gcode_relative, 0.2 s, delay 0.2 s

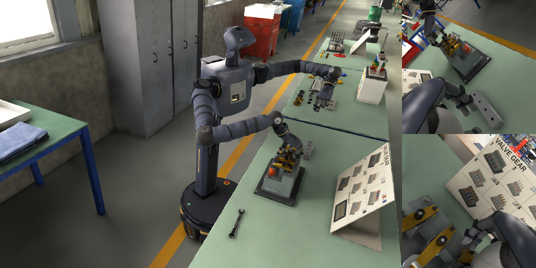R 562 -76 1029, 0 0 -100, 76 65 0, 29, tips 17 23 125, 24 67 125, 6 66 125, -10 40 66, -22 39 59. L 419 371 1088, 0 0 -100, -21 98 0, 23, tips 15 -27 124, 24 -66 125, 6 -66 125, -9 -40 66, -21 -39 59. Base. Camera 1140 -1125 1823, -65 55 -53, 63 77 3

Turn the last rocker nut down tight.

T1 G91 G1 X5.9 Y-1.4 Z-0.1 A0.0 B0.0 C0.0 S22.2
T1 M100 (thumb) -1.2 2.0 0.3
T2 G91 G1 X0.0 Y0.0 Z0.0 A0.0 B0.0 C0.0 S23.3
